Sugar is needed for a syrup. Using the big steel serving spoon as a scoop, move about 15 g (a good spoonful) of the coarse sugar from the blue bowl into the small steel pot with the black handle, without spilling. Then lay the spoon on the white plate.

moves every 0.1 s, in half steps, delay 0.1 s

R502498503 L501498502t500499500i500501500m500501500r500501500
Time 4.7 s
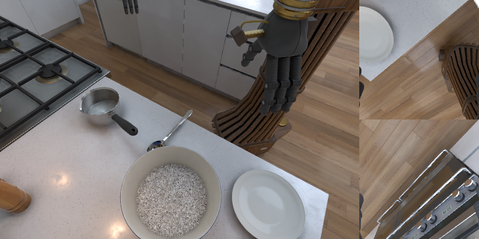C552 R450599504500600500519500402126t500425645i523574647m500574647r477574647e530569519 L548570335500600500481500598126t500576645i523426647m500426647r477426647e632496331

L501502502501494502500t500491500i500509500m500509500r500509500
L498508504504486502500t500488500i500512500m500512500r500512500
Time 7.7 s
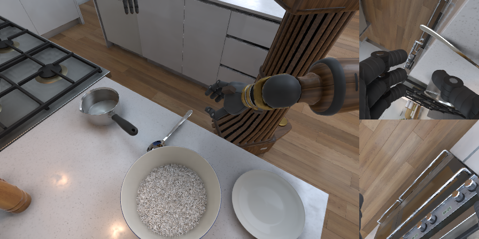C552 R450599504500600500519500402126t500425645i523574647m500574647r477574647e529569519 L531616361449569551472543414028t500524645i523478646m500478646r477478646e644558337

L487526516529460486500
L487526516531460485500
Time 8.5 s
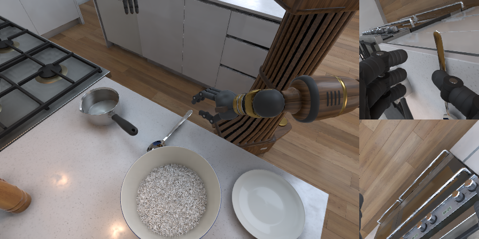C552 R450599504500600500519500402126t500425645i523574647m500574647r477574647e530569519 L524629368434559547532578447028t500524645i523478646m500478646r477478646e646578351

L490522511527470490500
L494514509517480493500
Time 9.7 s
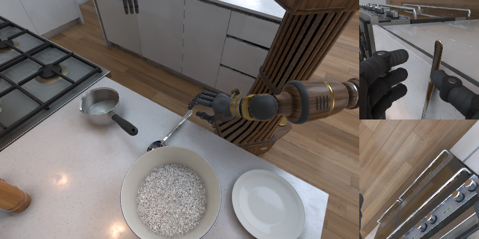C552 R450599504500600500519500402126t500425645i523574647m500574647r477574647e530569519 L522635370429553545542584467023t500520644i523480646m500480646r477480646e646586358

L493542504508500512500t500486495i500508498m500508498r500508498
L489538505507500510500t500502501i500500501m500500501r500500501
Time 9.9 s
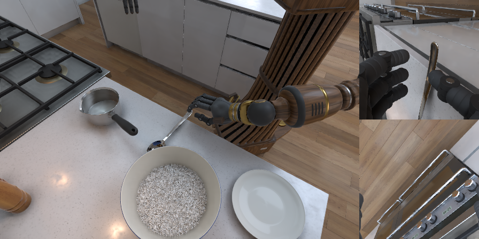C552 R450599504500600500519500402126t500425645i523574647m500574647r477574647e529569519 L521639371426549547538587469018t500518644i523482646m500482646r477482646e645590363

R503498501 L488530508504500507500i500498501m500498501r500498501
L486520512502500503500
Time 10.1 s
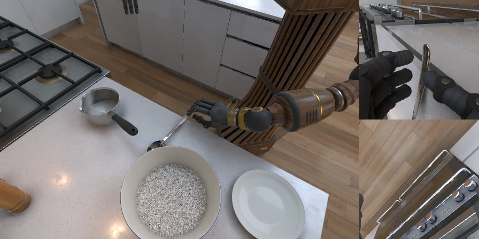C552 R450599503500600500519500402126t500425645i523574647m500574647r477574647e530569519 L520643371425545548535589471013t500515643i523483646m500483646r477483646e643593366

L483512514t500504501
R499500503 L483508514500500500500i500499500m500499500r500499500
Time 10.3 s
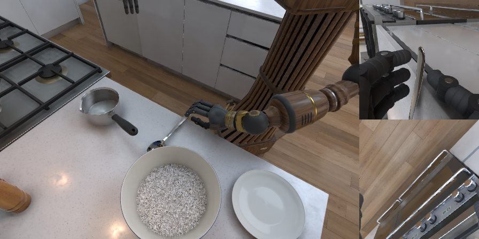C552 R450599503500600500519500402126t500425645i523574647m500574647r477574647e530569519 L518645372424544548534590472020t500520645i523482647m500482647r477482647e640595368

L487506509
L493504504
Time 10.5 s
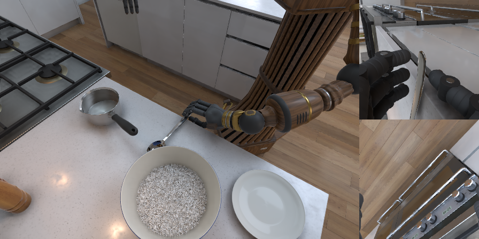C552 R450599504500600500519500402126t500425645i523574647m500574647r477574647e530569519 L516646374424544548534590472021t500520645i523481647m500481647r477481647e639596370

hold
R502498499 L500498500
